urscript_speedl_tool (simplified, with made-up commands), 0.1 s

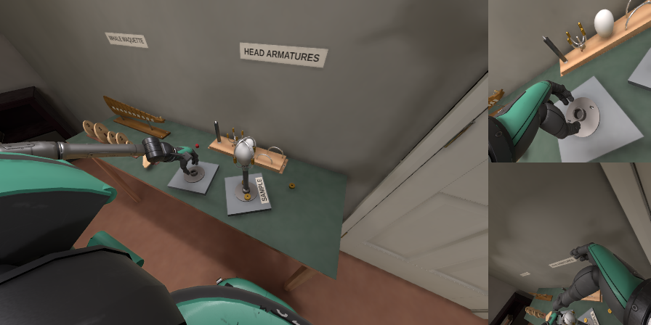R 333 -49 262, -87 20 46, 47 3 88, 96, tips 15 -12 123, 21 106 124, 4 106 125, -13 107 122, -28 104 102. L -248 527 478, 2 100 1, -26 1 -96, 44, tips 15 -17 124, 24 -76 126, 7 -76 125, -10 -40 65, -21 -39 58. Base. Head 27 43. Camera 597, -2 73 69, 100 3 0

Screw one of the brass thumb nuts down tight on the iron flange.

right: speedl(in_tool([0.000, 0.000, 0.000, 0.00, 0.00, 0.00]), a=5)
right: rq_move(0)
right: set_thumb([0.000, 0.000, 0.000])
right: set_index([0.000, 0.000, 0.000])
right: set_middle([0.000, 0.000, 0.000])
right: set_ring([0.000, 0.000, 0.000])
right: set_little([0.000, 0.000, 0.000])
left: speedl(in_tool([-0.024, -0.094, -0.003, 0.01, 0.00, -0.32]), a=5)
left: rq_move(143)
left: set_thumb([0.000, 0.000, 0.000])
left: set_index([0.000, 0.000, 0.000])
left: set_middle([0.000, 0.000, 0.000])
left: set_ring([0.000, 0.000, 0.000])
left: set_little([0.000, 0.000, 0.000])
set_base([0.000, 0.000, 0.00])
set_head([0.00, 0.00])
